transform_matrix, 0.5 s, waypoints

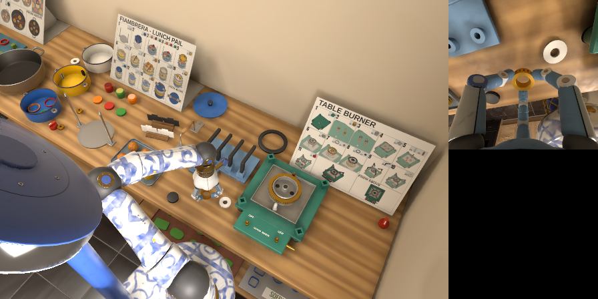R 393 178 909, -1 1 -100, -70 -72 0, 35, tips 0 -26 146, 22 12 145, -22 13 146. Base. Camera -115 -216 2079, 49 31 -81, 54 -84 1
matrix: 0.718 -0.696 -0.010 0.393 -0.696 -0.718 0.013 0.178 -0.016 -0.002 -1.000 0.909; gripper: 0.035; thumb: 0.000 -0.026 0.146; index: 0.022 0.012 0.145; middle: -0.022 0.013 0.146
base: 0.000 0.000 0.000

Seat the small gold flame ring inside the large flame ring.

matrix: 0.718 -0.696 -0.010 0.475 -0.696 -0.718 0.013 0.045 -0.016 -0.003 -1.000 0.994; gripper: 0.020; thumb: 0.000 -0.017 0.143; index: 0.013 0.007 0.142; middle: -0.012 0.006 0.141
